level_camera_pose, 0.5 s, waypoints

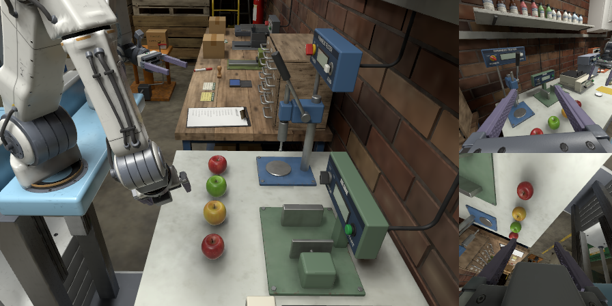R -136 470 543, 0 78 62, -94 22 -27, 80. L -180 329 1026, 83 7 -55, -56 1 -83, 80. Camera 1597, 1 55 84, 100 -1 0
R466618386500578562406522473080 L455582506583507445444501417080

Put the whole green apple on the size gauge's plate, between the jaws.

R473632411497597523443517419080 L455582506583507444444501417080
